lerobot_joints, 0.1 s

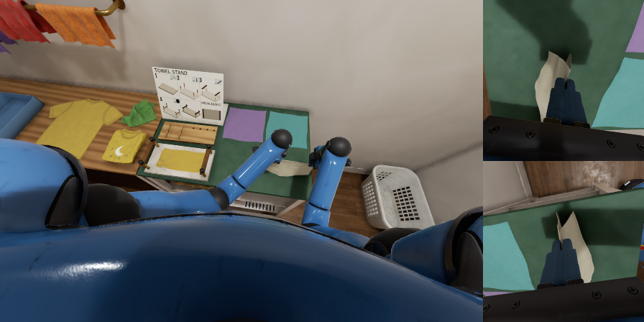R joints 11 2 116 2 -108 -100, 460 -284 121, 17 0 -98, -98 2 -17, 2. L joints -41 19 93 -6 -105 -52, 464 -90 121, 17 -1 -99, 99 -2 17, 2. Torso joints 719. Base. Head 8 64. Camera 91 9 824, 43 6 -90, 14 -99 0
{"right_j1.pos": 11.3, "right_j2.pos": 2.3, "right_j3.pos": 116.1, "right_j4.pos": 2.1, "right_j5.pos": -108.5, "right_j6.pos": -99.5, "right_grip.pos": 2, "left_j1.pos": -41.2, "left_j2.pos": 19.3, "left_j3.pos": 93.4, "left_j4.pos": -6.1, "left_j5.pos": -105.0, "left_j6.pos": -51.7, "left_grip.pos": 2, "t1.pos": 719.5, "forward.pos": 0.0, "left.pos": 0.0, "turn_left.pos": 0.0, "pan.pos": 8.0, "tilt.pos": 64.1}

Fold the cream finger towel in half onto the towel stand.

{"right_j1.pos": 11.1, "right_j2.pos": 0.8, "right_j3.pos": 122.5, "right_j4.pos": 2.9, "right_j5.pos": -107.8, "right_j6.pos": -98.9, "right_grip.pos": 4, "left_j1.pos": -42.6, "left_j2.pos": 17.8, "left_j3.pos": 100.0, "left_j4.pos": -10.3, "left_j5.pos": -106.3, "left_j6.pos": -52.2, "left_grip.pos": 3, "t1.pos": 719.5, "forward.pos": 0.0, "left.pos": 0.1, "turn_left.pos": 0.0, "pan.pos": 8.0, "tilt.pos": 64.1}
